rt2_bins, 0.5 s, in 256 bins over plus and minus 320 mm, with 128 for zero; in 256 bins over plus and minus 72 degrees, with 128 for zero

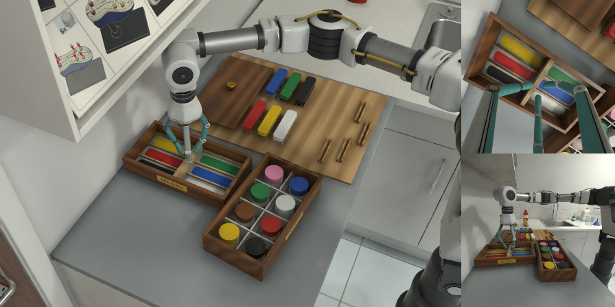R 674 -160 73, 0 0 -100, -99 13 0, 27, tips 0 -20 199, 17 10 200, -17 10 199. Base. Camera 301 682 1087, 20 -64 -74, -96 -29 0

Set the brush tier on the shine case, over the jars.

0 128 128 128 128 128 127 215 128 128 128 128 128 128 128 128 128 128 128 128
